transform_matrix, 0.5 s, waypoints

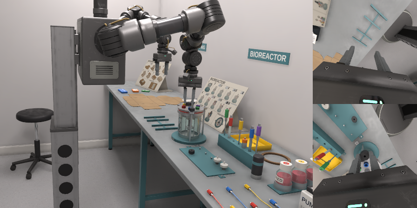R 463 -103 231, 0 0 -100, -91 41 0, 25. L 455 306 308, 0 0 -100, -92 -39 0, 60. Base. Camera -116 -1385 552, 30 92 -24, 95 -30 5
right matrix: -0.412 -0.911 0.000 0.463 -0.911 0.412 -0.004 -0.103 0.004 -0.002 -1.000 0.231; gripper: 0.025
left matrix: 0.390 -0.921 -0.001 0.455 -0.921 -0.390 -0.001 0.306 0.000 0.001 -1.000 0.308; gripper: 0.060
base: 0.000 0.000 0.000

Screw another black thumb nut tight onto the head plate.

right matrix: 0.691 -0.722 0.002 0.479 -0.722 -0.691 -0.005 0.004 0.005 0.002 -1.000 0.239; gripper: 0.014
left matrix: 0.390 -0.921 -0.001 0.455 -0.921 -0.390 -0.001 0.306 0.001 0.001 -1.000 0.308
